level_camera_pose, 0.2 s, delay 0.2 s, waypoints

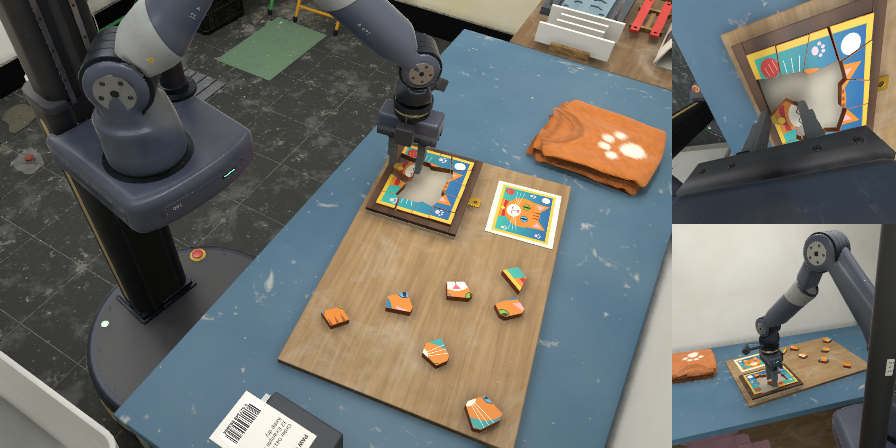R 135 743 812, 0 100 0, 92 0 -39, 41. Base. Camera 798, 0 75 66, 100 0 0
R534686453500600500592500461041 B500500500

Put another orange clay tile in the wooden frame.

R534686453500600500592500461038
